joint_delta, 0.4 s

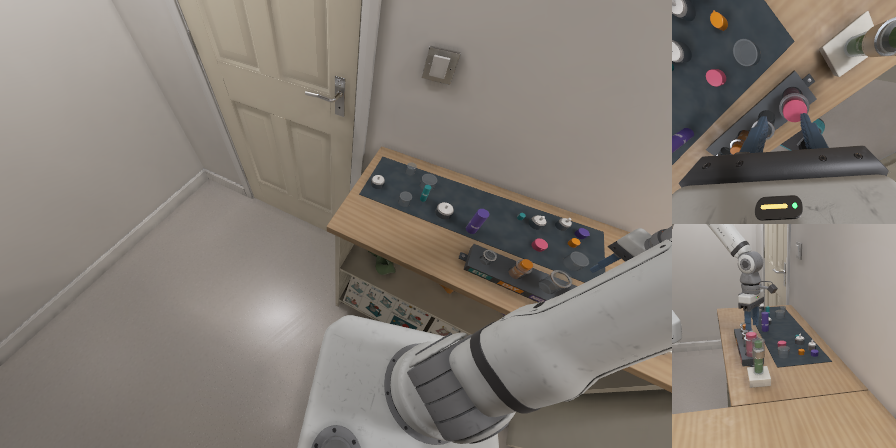R joints 52 25 111 0 43 0, 363 -382 999, 0 0 -100, -78 -62 0, 47. Torso joints 549. Base. Camera -7 165 1569, 55 13 -83, 22 -98 0

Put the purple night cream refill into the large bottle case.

R386468527498504500500 B500500500
